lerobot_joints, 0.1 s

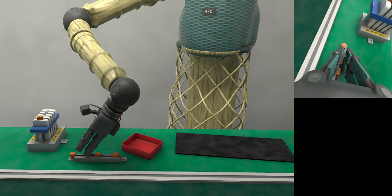R joints 71 33 84 86 46 94 127, 828 -242 797, 20 -54 -82, -93 -37 1, 10. Torso joints 748. Base. Camera 1420 215 1257, -86 -36 -37, -38 92 0
{"j1.pos": 70.7, "j2.pos": 33.1, "j3.pos": 83.7, "j4.pos": 85.9, "j5.pos": 46.5, "j6.pos": 94.0, "j7.pos": 127.4, "grip.pos": 9, "t1.pos": 747.6, "forward.pos": 0.0, "left.pos": 0.0, "turn_left.pos": 0.0}

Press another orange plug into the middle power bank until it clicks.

{"j1.pos": 71.6, "j2.pos": 34.1, "j3.pos": 85.0, "j4.pos": 87.6, "j5.pos": 47.0, "j6.pos": 95.8, "j7.pos": 126.8, "grip.pos": 0, "t1.pos": 746.8, "forward.pos": 0.0, "left.pos": 0.0, "turn_left.pos": 0.0}
